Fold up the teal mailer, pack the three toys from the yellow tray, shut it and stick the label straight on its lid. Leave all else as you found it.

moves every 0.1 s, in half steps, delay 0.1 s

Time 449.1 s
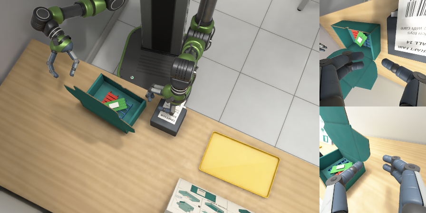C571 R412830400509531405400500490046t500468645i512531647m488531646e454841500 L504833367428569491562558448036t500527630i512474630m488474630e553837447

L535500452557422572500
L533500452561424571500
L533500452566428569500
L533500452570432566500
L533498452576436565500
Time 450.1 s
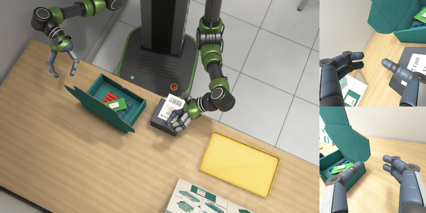C571 R412830400509531405400500490046t500468645i512531647m488531646e455841500 L517832344419522446473567569036t500527630i512474630m488474630e562836442

L533494448602468554500
L528494453593476547500
L518494470563486530500
L510496487530494516500
L502498500
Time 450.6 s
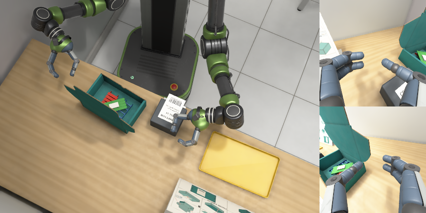C571 R412830400509531405400500490046t500468645i512531647m488531646e455841500 L523831334421531447445502584036t500527630i512474630m488474630e565832432

hold
hold
hold
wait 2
L500500502
hold
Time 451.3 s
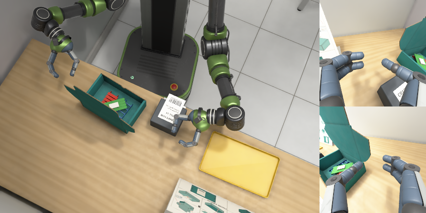C571 R412830400509531405400500490046t500468645i512531647m488531646e455841500 L523832334421530447445500583036t500527630i512474630m488474630e565832433

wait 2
Lt500501501i500499501m500499501
Lt500508508i500492508m500492508
Lt500525516i500476516m500476516
Lt500536516i500464516m500464516
Lt500536509i500461508m500461508
hold
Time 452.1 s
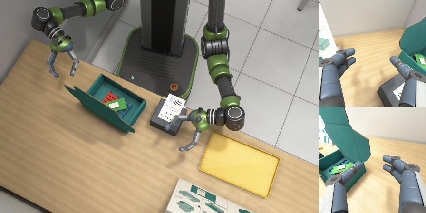C571 R412830400509531405400500490046t500468645i512531647m488531646e455841500 L523832334421530447445500583105t500561647i512439648m488439648e565832433

Lt500514498i500487499m500487499
hold
hold
Lt500495500i500506500m500506500
Lt500488500i500512500m500512500
Lt500488500i500511500
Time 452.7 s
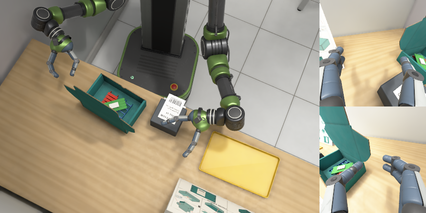C571 R412830400509531405400500490046t500468645i512531647m488531646e455841500 L523832334421530447445500583125t500572646i512430647m488430647e565832433

Lt500489499i500511499m500510499
Lt500489500i500511500m500510500
Lt500489500i500511500m500511500
Lt500488500i500512500m500512500
Lt500489500i500511500m500511500
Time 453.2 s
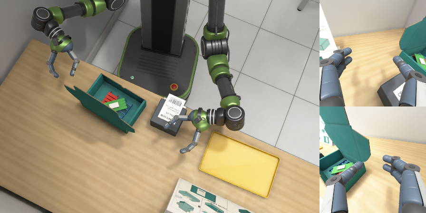C571 R412830400509531405400500490046t500468645i512531647m488531646e455841500 L523832334421530447445500583089t500554646i512447647m488447647e565832433

Lt500489500i500511500m500511500
Lt500488500i500512500m500512500
Lt500488500i500512500m500512500
Lt500497500i500502500m500502500
Lt500496499i500503499m500503499
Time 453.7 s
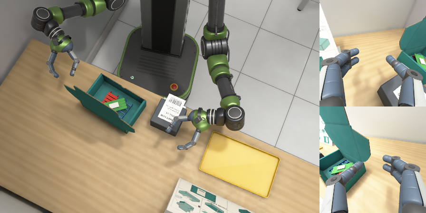C571 R412830400509531405400500490046t500468645i512531647m488531646e455841500 L523832334421530447445500583056t500537646i512464647m488464647e565832433

Lt500496500i500505500m500505500
Lt500497500i500503500m500503500
Lt500499500i500501500m500501500
Lt500498500i500501500m500501500
Lt500495499i500504499m500504499
Lt500499500i500501500m500501500
